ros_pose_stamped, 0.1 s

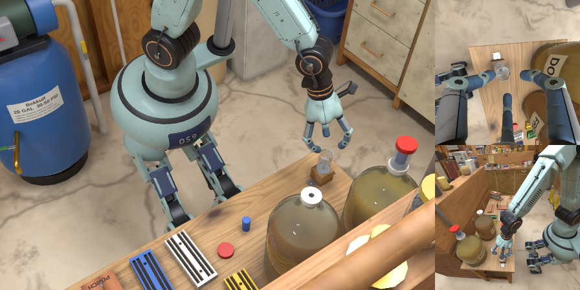R 384 198 151, 25 12 -96, 81 -57 14, 51, tips 0 -34 146, 29 17 147, -28 16 147. Base. Camera 939 -483 1094, -56 35 -75, 55 84 -1
pose: {position: {x: 0.3837, y: 0.1981, z: 0.1511}, orientation: {x: 0.873, y: 0.466, z: 0.141, w: 0.007}}
gripper: {position: 0.0507}
thumb: {thumb_x: 0.0000, thumb_y: -0.0337, thumb_z: 0.1465}
index: {index_x: 0.0290, index_y: 0.0168, index_z: 0.1466}
middle: {middle_x: -0.0285, middle_y: 0.0164, middle_z: 0.1465}
base: {forward: 0.0000, left: 0.0000, turn_left: 0.000}

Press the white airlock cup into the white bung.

pose: {position: {x: 0.3838, y: 0.1981, z: 0.1504}, orientation: {x: 0.873, y: 0.466, z: 0.141, w: 0.007}}
thumb: {thumb_x: 0.0000, thumb_y: -0.0333, thumb_z: 0.1470}
index: {index_x: 0.0289, index_y: 0.0166, index_z: 0.1467}
middle: {middle_x: -0.0287, middle_y: 0.0167, middle_z: 0.1466}
base: {forward: -0.0001, left: 0.0001, turn_left: 0.000}
